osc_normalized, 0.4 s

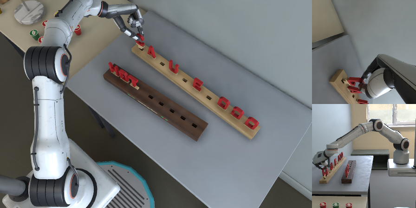R 730 291 130, 4 -65 -76, 100 -1 6, 0, tips 21 50 176, 24 77 178, 9 61 93, -14 58 82, -30 58 74. Base. Camera 193 -308 1035, 31 30 -90, 66 -75 -2

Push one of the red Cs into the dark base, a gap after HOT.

[0.001, -0.001, 0.010, 0.000, 0.000, 0.000, 1.00, 0.000, 0.000, 0.000, 0.000, 0.000, 0.000, 0.000, 0.008, -0.006, 0.001, 0.007, -0.009, -0.003, 0.004, -0.006, 0.000, 0.000, 0.000]
